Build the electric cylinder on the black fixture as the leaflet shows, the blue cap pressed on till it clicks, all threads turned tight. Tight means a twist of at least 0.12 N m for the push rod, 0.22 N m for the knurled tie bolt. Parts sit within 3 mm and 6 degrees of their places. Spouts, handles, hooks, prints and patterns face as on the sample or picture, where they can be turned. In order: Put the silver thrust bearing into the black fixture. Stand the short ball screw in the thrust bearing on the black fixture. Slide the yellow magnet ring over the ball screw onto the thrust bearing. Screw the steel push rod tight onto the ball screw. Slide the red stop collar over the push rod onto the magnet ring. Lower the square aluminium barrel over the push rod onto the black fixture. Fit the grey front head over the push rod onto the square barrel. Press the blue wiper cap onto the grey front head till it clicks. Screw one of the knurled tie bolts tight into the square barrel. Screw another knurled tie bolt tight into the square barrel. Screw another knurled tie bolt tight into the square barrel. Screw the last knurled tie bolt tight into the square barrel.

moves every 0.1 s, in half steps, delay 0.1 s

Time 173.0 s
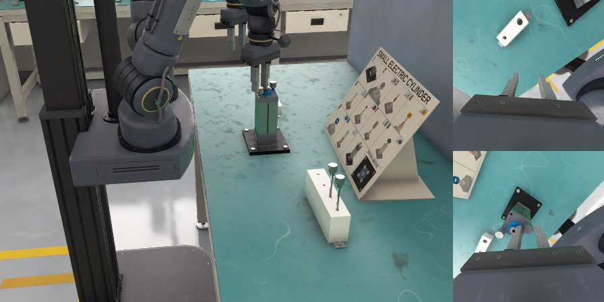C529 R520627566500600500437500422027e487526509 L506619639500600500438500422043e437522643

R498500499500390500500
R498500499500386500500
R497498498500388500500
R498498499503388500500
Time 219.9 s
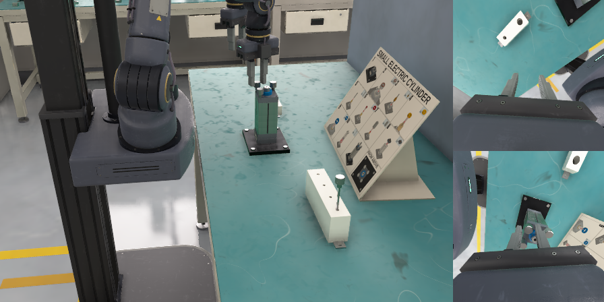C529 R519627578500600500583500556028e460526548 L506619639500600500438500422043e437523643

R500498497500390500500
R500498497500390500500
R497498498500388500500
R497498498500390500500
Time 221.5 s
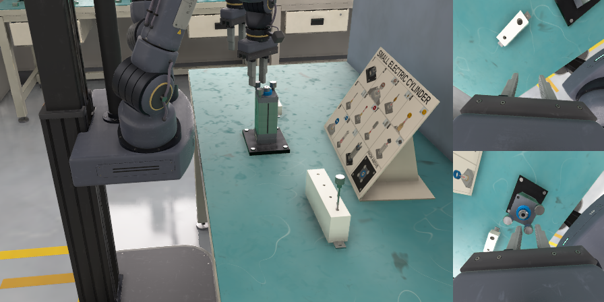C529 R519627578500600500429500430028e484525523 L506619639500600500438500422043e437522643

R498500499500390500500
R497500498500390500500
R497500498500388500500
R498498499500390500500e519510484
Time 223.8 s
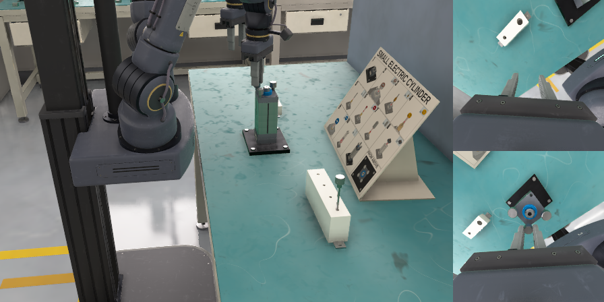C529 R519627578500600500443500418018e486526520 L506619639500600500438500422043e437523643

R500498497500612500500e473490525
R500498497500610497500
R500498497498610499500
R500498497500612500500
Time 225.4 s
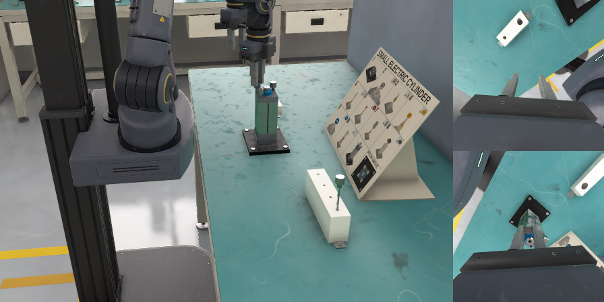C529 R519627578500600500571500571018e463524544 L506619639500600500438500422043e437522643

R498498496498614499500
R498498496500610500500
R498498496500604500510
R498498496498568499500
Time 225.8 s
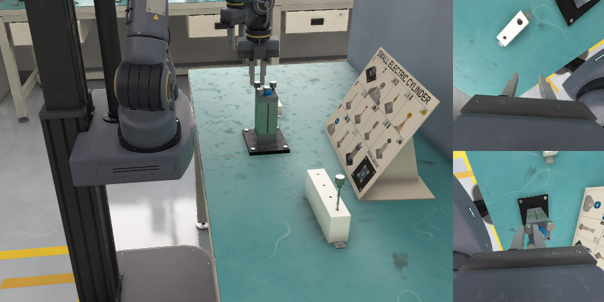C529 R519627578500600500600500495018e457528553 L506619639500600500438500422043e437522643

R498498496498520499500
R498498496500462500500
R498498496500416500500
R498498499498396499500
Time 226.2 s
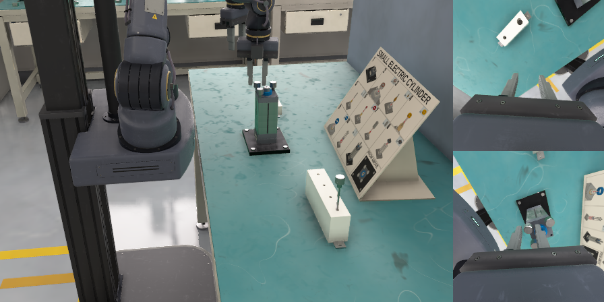C529 R519627578500600500600500496028e455528555 L506619639500600500438500422043e437522643

R498498499498392499500
R498498499500392500500
R498498499500392500500e527490465
R498498499500392500500
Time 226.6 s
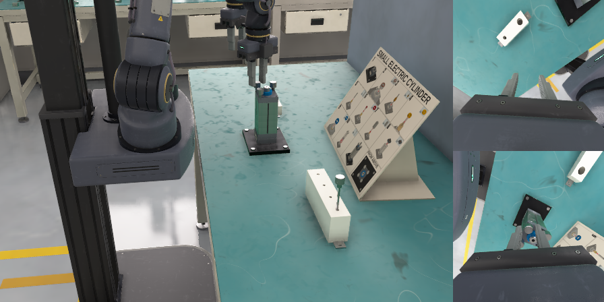C529 R519627578500600500572500569028e462525546 L506619639500600500438500422043e437522643

R497498498500394500500
R497498498500392500500
R497500498500394500500
R500498497500394500500
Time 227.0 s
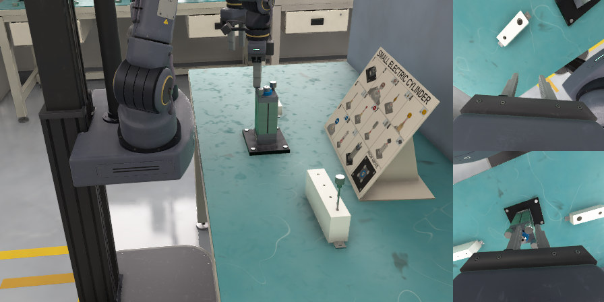C529 R519627578500600500511500599028e468523538 L506619639500600500438500422043e437523643

R500498497500392500500
R498498499500392500500e523500477
R497500498500392500500
R497498498500394500500
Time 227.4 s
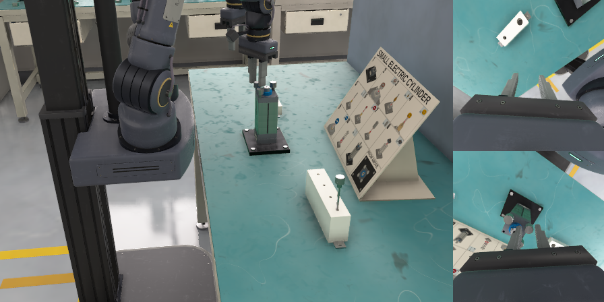C529 R519627578500600500436500577028e474523532 L506619639500600500438500422043e437522643

R498498499500394500500
R498500499500394500500
R498500499500392500500
R500498497500396500500
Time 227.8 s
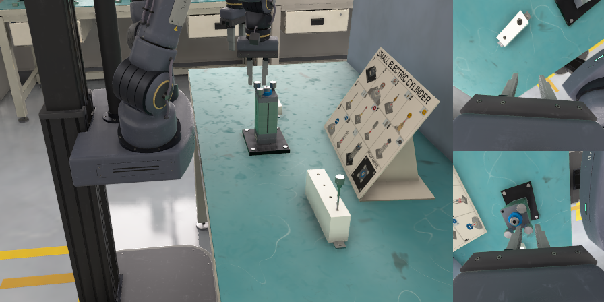C529 R519627578500600500400500498028e479524527 L506619639500600500438500422043e437522643

R500498497500394500500
R497498498500394500500e518506486
R497498498500394500500
R498498499500392500500
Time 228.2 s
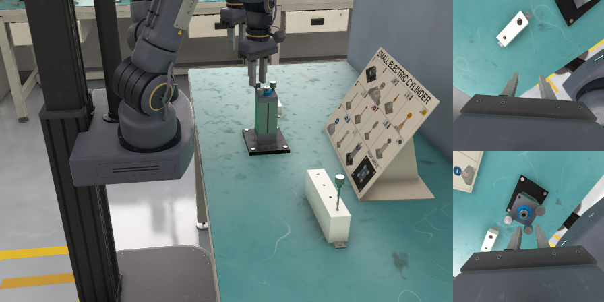C529 R519627578500600500431500427028e484525522 L506619639500600500438500422043e437522643

R498500499500394500500
R498500499500392500500
R497500498501392498500
R498500499501392498500
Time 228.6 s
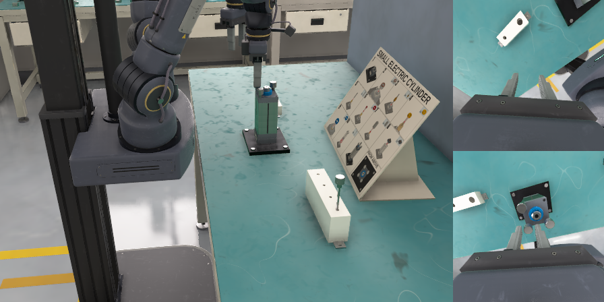C529 R519627578500600500504500400028e489527518 L506619639500600500438500422043e437522643

R498498499500400500483
R498498499500436500500
R498500499500476500500
R497500498500494500500
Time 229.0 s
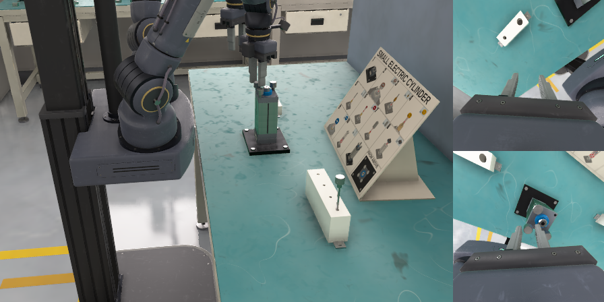C529 R519627578500600500559500419027e493529514 L506619639500600500438500422043e437522643

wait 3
R498498499500500500492
hold
hold
R498498499500548500500e485492511
R498498499500594500500
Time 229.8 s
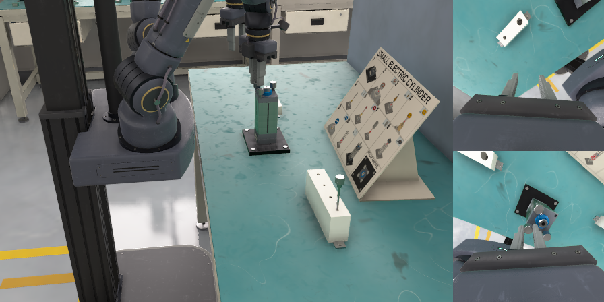C529 R519627578500600500560500420018e494530514 L506619639500600500438500422043e437522643

R498498499500610500500
R500498497500610500500
R500498497500610500500
R500498497500612500500
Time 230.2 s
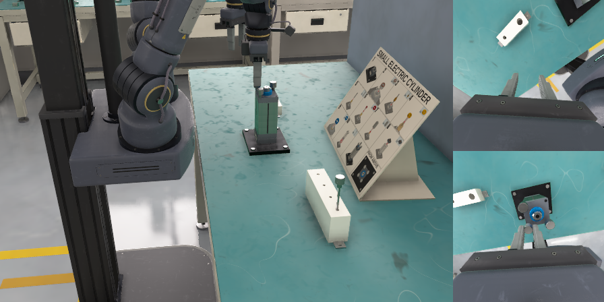C529 R519627578500600500489500401018e489527518 L506619639500600500438500422043e437523643

R500498497500612500500
R500498497500612500500e471490526
R500498497500610500500
R500498497498610499500
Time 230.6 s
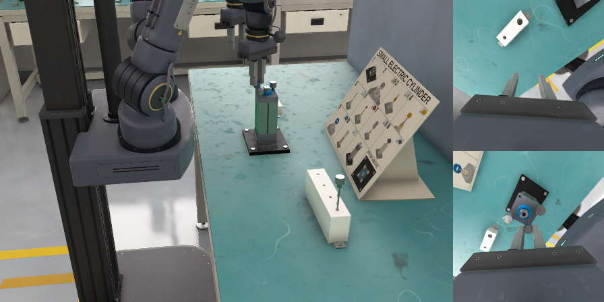C529 R519627578500600500419500441018e483525523 L506619639500600500438500422043e437523643

R500498497498612499500
R500498497500614500500
R500498497500612500500
R500498497500610500500
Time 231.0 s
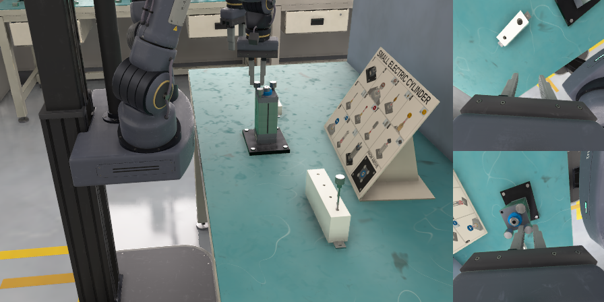C529 R519627578500600500402500520018e478524528 L506619639500600500438500422043e437523643

R498498496500610500500
R498498496500612500500e470498532
R498498496500612500500
R498498496500612500500
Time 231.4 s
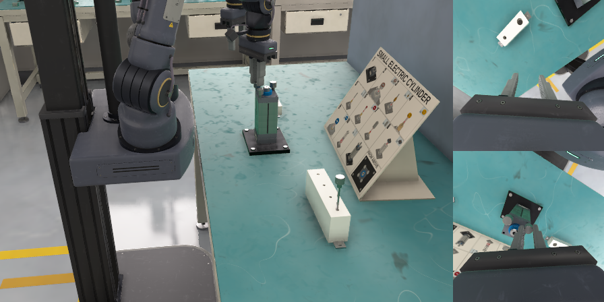C529 R519627578500600500449500586018e473523533 L506619639500600500438500422043e437523643

R498498496500612500500
R498498496500612500500
R498498496500614500500
R498498496500612500500e465510542
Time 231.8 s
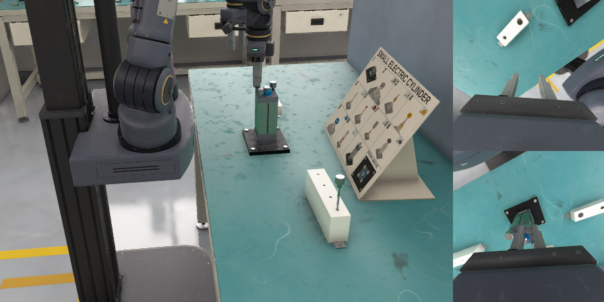C529 R519627578500600500529500596018e467523540 L506619639500600500438500422043e437522643

R498498496500610500500
R498498496498610499500
R498498496498614499500
R498498496500606500510
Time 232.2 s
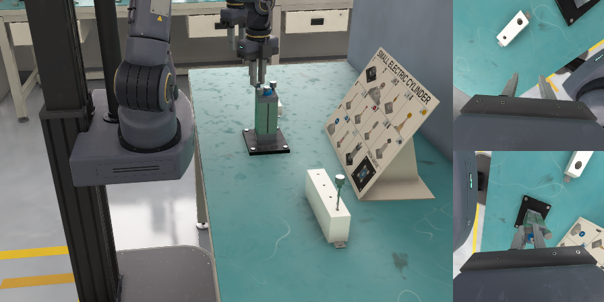C529 R519627578500600500590500543018e460526549 L506619639500600500438500422043e437523643

R498498496500568500500
R497498498498520499500
R498500499498458499500
R498500499500412500500
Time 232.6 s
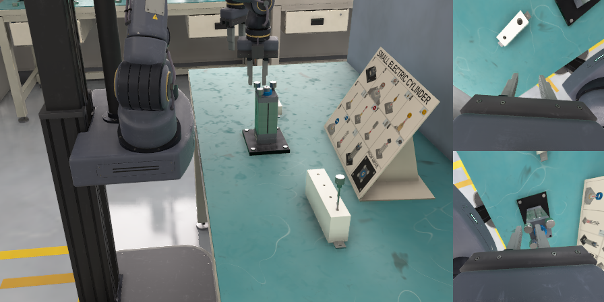C529 R519627578500600500600500494028e456528554 L506619639500600500438500422043e437523643

R500498497500392500500
R498498496500388500500
R497498498500386500500e528488464
R498498499500388500500
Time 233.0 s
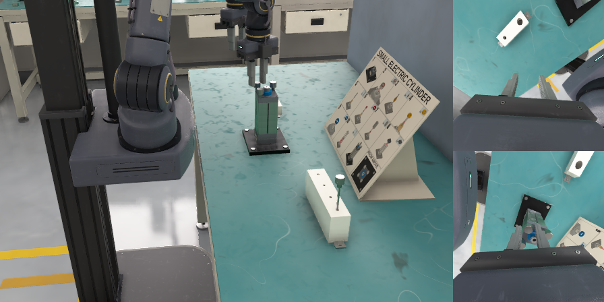C529 R519627578500600500578500562028e462525546 L506619639500600500438500422043e437523643

R498498499500390500500
R500498497500388500500
R498498496500388500500
R497498498500388500500
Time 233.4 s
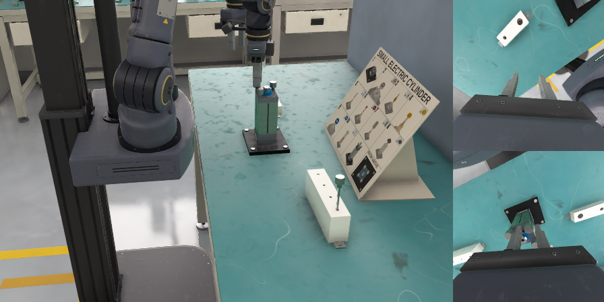C529 R519627578500600500516500599028e468523538 L506619639500600500438500422043e437522643

R498498499500388500500
R498500499500392500500
R498500499500390500500e522502479
R497498498500388500500
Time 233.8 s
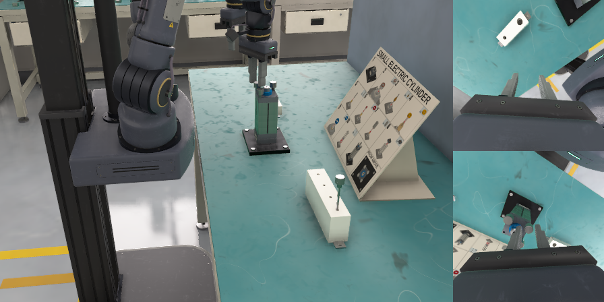C529 R519627578500600500431500572028e475523531 L506619639500600500438500422043e437522643

R497498498500386500500
R498500499500388500500
R498500499500388500500
R498498499500388500500
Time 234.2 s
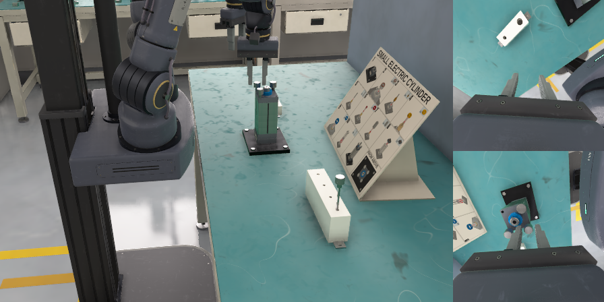C529 R519627578500600500400500497028e480524526 L506619639500600500438500422043e437522643

R500498497500390500500
R500498497500388500500e518506481
R498498499500386500500
R497498498500390500500
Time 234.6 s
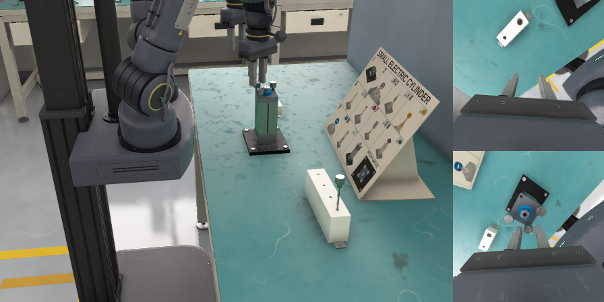C529 R519627578500600500435500424028e485526521 L506619639500600500438500422043e437522643

R497500498500390500500
R498500499500390500500
R498500499500388500500
R498500499500396500484
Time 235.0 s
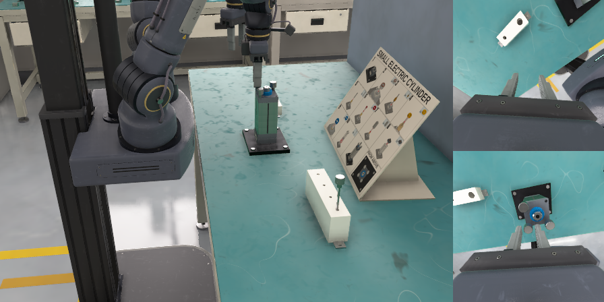C529 R519627578500600499512499401028e490528517 L506619639500600500438500422043e437522643

R497500498500432500500
R498498499500474500500
R498498499500494500500
hold
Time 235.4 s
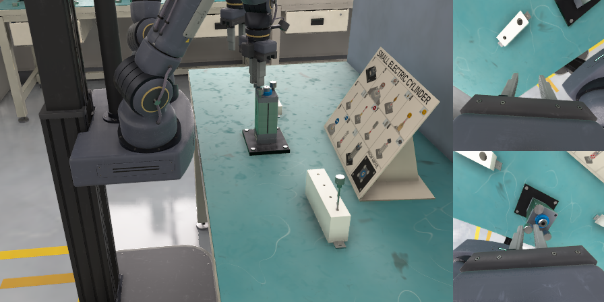C529 R519627578500600499559499419019e494530515 L506619639500600500438500422043e437522643

hold
R500498497501502498492
hold
R498498499500500500500
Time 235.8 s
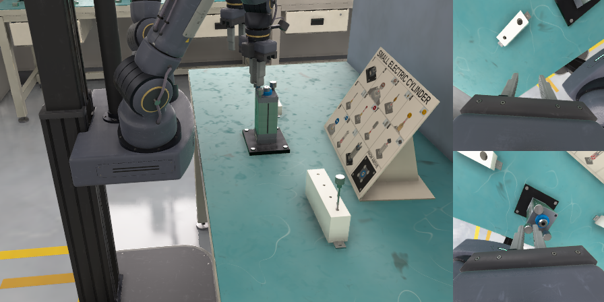C529 R519627578500600500559500420018e494530515 L506619639500600500438500422043e437522643

hold
hold
R498498499500546500500
R498498499500592500500e476486517
R498498499501612498500
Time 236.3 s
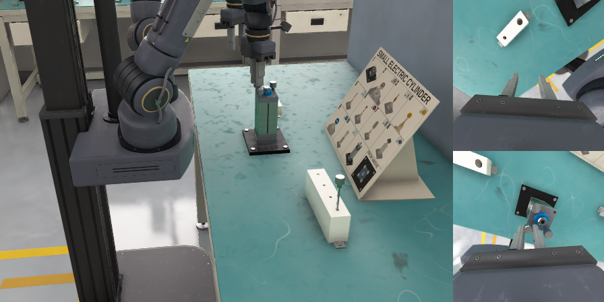C529 R519627578500600500540500408018e493529515 L506619639500600500438500422043e437522643

R500498497501612498500
R500498497500610500500
R500498497500610500500
R500498497501612498500
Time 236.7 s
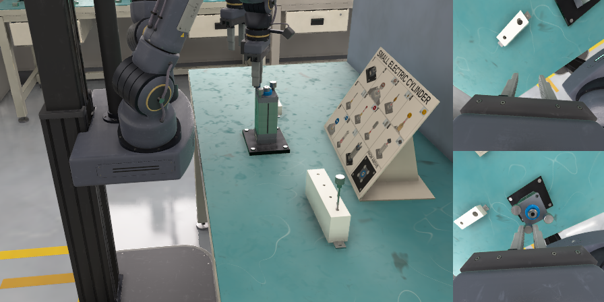C529 R519627578500600500460500408018e488527519 L506619639500600500438500422043e437522643

R500498497501614498500
R500498497501612498500e473490525
R500498497501612498500
R500498497500610500500
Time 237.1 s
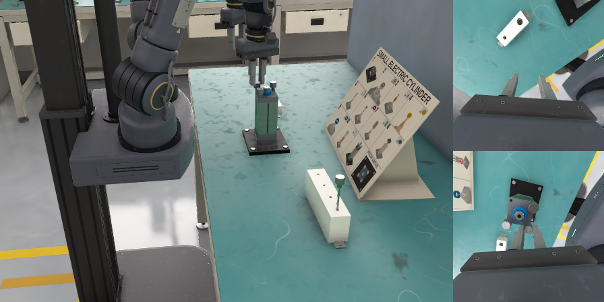C529 R519627578500600500405500468018e483525524 L506619639500600500438500422043e437522643

R500498497498612499500
R498498496498612499500
R498498496500610500500
R498498496500614500500e468498531
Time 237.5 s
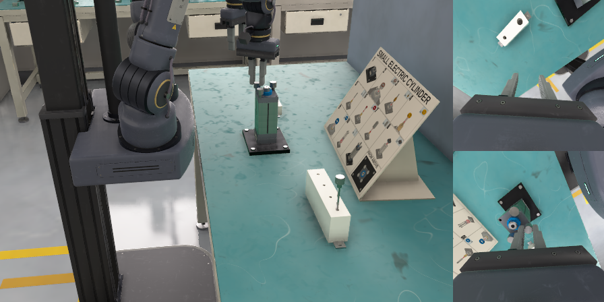C529 R519627578500600500412500548018e478523529 L506619639500600500438500422043e437522643

R498498496498614499500
R498498496500612500500
R498498496500614500500
R498498496498614499500
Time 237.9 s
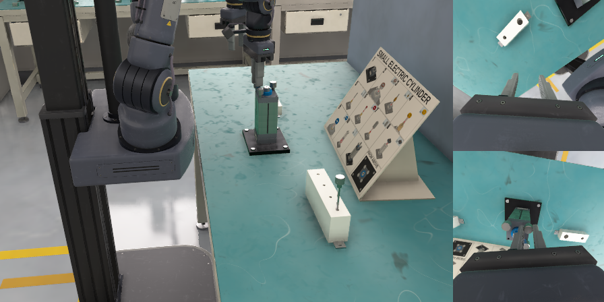C529 R519627578500600500478500597018e471523535 L506619639500600500438500422043e437523643

R498498496500612500500
R498498496500610500500
R498498496500612500500e465508542
R497498498500614500500
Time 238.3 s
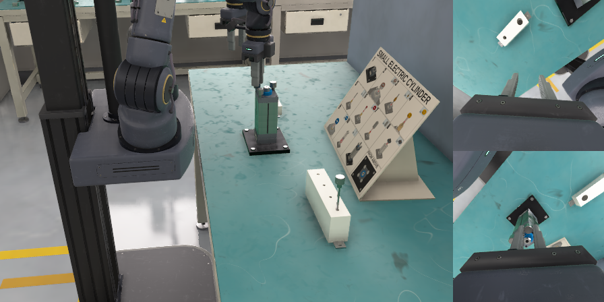C529 R519627578500600500557500582018e465524542 L506619639500600500438500422043e437523643

R497498498498610499500
R497498498498610499500
R497498498500606500510
R498498499500568500500
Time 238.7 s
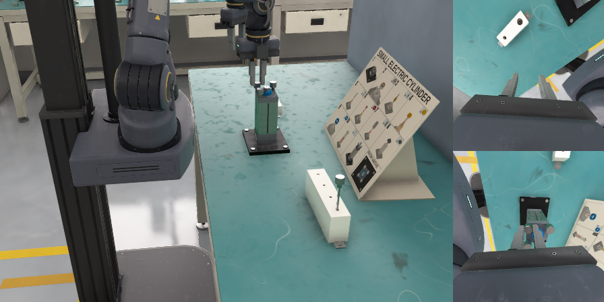C529 R519627578500600500599500513018e458527551 L506619639500600500438500422043e437522643

R498498499500518500500
R498498499500458500500
R498498499500412500500
R500498497500392500500
